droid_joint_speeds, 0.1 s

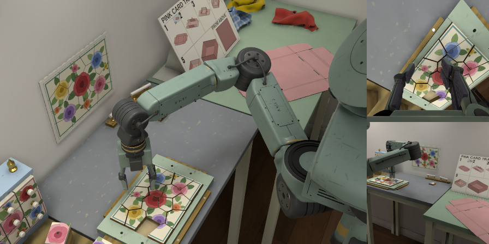R joints 49 109 -84 114 -71 88 117, 654 78 59, 0 0 -100, -78 -62 0, 61. Torso joints 569. Base. Camera 176 680 976, 36 -65 -67, -88 -48 -1

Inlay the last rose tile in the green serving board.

[0.33, -0.02, -0.02, -0.17, -0.04, 0.04, -0.23, 0.49, 0.000, 0.000, 0.000, 0.00]
